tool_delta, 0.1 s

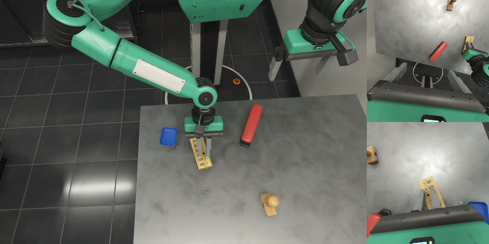R 30 747 297, 1 86 -50, -100 0 -3, 15. L 258 498 408, 0 100 0, -99 0 -11, 110. Camera 784, -4 88 48, 100 5 0

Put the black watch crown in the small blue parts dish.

R498500503 L500500500500500500500
